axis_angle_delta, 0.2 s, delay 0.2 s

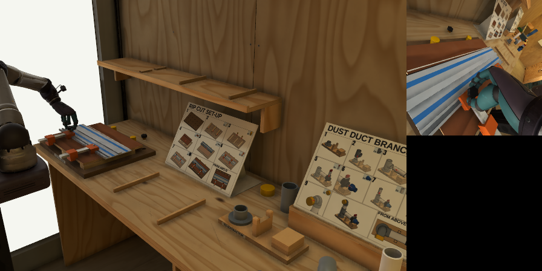R 438 387 103, 1 0 -100, 43 -90 1, 25, tips 14 25 125, 24 65 126, 6 66 126, -10 41 62, -21 39 56. Base. Camera -327 -1466 811, 62 69 -37, 75 -67 -1

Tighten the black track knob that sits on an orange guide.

position: 0.0 0.0 -0.2; rotation: -0.01 0.03 -1.00 20.7; gripper: 1.0; thumb: 0.3 0.5 -0.1; index: -0.1 -0.3 -0.1; middle: 0.0 -0.2 -0.1; ring: 0.0 0.0 0.0; little: 0.0 0.0 0.0
base: 0.0 0.0 0.0
